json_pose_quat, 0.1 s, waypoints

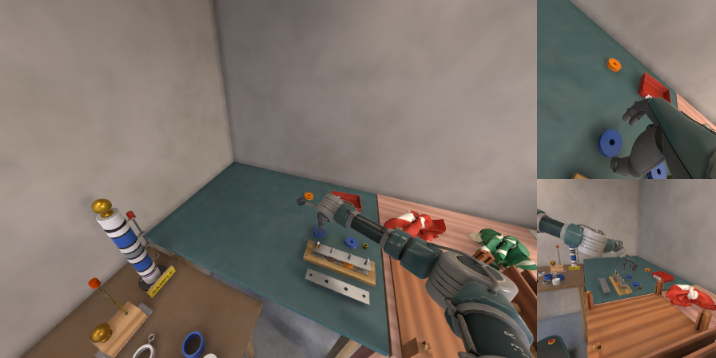R 669 -243 845, 0 1 -100, 91 -42 0, 62, tips 14 8 125, 24 85 125, 6 85 125, -10 40 61, -21 40 55. Base. Camera 143 -6 1452, 82 -1 -57, -2 -100 0
{"arm": {"position": [0.669, -0.243, 0.845], "rotation": [0.003, -0.842, -0.539, 0.000], "gripper": 0.062, "thumb": [0.014, 0.008, 0.125], "index": [0.024, 0.085, 0.125], "middle": [0.006, 0.085, 0.125], "ring": [-0.010, 0.040, 0.061], "little": [-0.021, 0.040, 0.055]}, "base": [0.000, 0.000, 0.000]}

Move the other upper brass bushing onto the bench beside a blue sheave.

{"arm": {"position": [0.649, -0.233, 0.885], "rotation": [0.004, -0.842, -0.540, 0.000], "gripper": 0.054, "thumb": [0.015, 0.014, 0.125], "index": [0.024, 0.079, 0.125], "middle": [0.006, 0.079, 0.125], "ring": [-0.010, 0.040, 0.066], "little": [-0.021, 0.039, 0.060]}, "base": [0.000, 0.000, -0.001]}
